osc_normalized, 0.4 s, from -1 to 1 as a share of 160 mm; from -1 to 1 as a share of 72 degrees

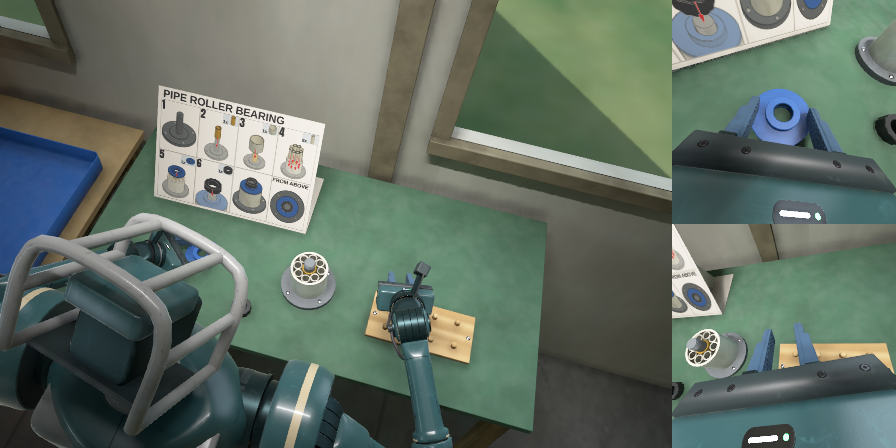R 468 -323 166, 78 16 -60, 19 -98 -1, 28. L 477 166 22, 60 -54 -59, -66 -75 0, 66. Base. Camera -162 -266 1262, 55 9 -83, 26 -96 7

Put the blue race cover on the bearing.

[0.000, 0.000, 0.000, 0.000, 0.000, 0.000, 0.48, 0.000, 0.001, -0.004, 0.000, 0.000, 0.000, 0.26, 0.000, 0.000, 0.000]
